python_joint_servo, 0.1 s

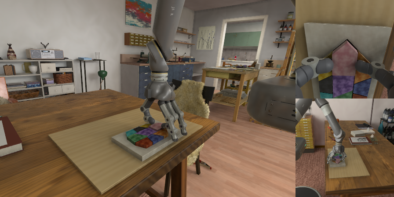R joints -58 43 -45 126 44 43 134, 452 133 803, -4 -1 -100, -99 -12 4, 37, tips 0 -32 158, 30 97 175, 0 28 160, -30 98 175. Torso joints 736. Camera 42 543 1070, 73 -63 -27, -64 -77 4
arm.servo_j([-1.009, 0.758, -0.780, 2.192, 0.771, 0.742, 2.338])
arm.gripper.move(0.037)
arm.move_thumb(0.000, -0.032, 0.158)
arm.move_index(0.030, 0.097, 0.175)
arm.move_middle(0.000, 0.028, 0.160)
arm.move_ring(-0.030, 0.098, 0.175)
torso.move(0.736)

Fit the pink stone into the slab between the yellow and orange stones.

arm.servo_j([-1.005, 0.761, -0.774, 2.192, 0.779, 0.736, 2.332])
arm.gripper.move(0.022)
arm.move_thumb(0.000, -0.028, 0.157)
arm.move_index(0.030, 0.098, 0.175)
arm.move_middle(0.000, 0.023, 0.158)
